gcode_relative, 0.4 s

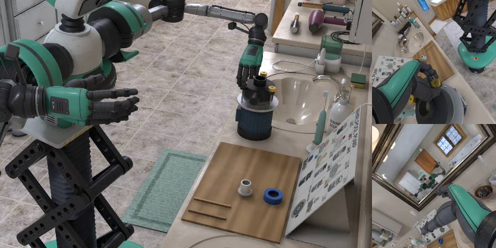R 426 -334 585, 31 95 -4, 95 -31 6, 96, tips 15 -12 123, 21 106 124, 4 106 125, -13 107 122, -28 104 102. L 360 520 226, -2 1 -100, -17 99 2, 23, tips 15 -28 124, 24 -66 125, 6 -66 126, -10 -43 56, -22 -42 51. Base. Camera 1015 -1106 1077, -41 75 -51, 87 50 4

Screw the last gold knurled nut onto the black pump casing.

T2 G91 G1 X-0.3 Y-1.3 Z0.1 A0.6 B-0.4 C45.7 S31.9
T2 M100 (thumb) 0.0 3.8 0.1
T2 M100 (index) -0.2 -3.4 0.0
T2 M100 (middle) 0.0 -4.5 -0.6
T2 M100 (ring) 0.2 2.0 7.9
T2 M100 (little) 0.5 1.9 6.4
